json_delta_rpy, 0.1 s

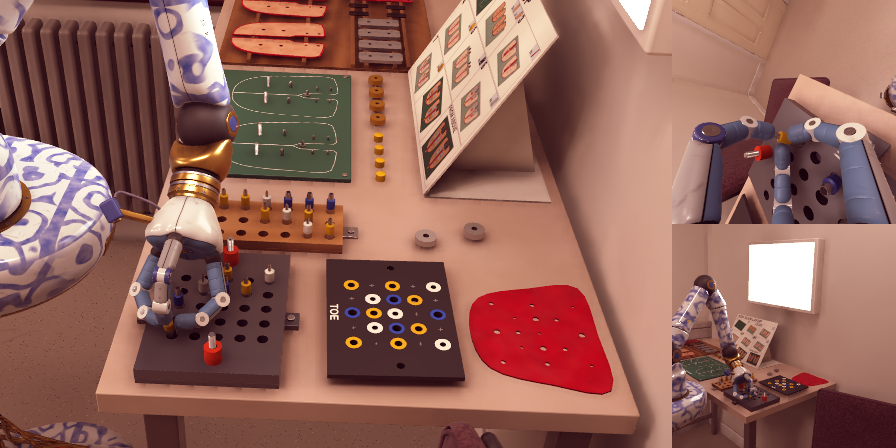R 343 -172 43, -9 -80 -59, 7 58 -81, 16, tips 0 -20 134, 13 6 132, -13 6 132. Base. Camera 514 -882 702, 1 81 -58, 100 1 4

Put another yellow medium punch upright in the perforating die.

{"arm": {"position": {"x": 0.0, "y": 0.5, "z": -0.5}, "grip": 0.01}}
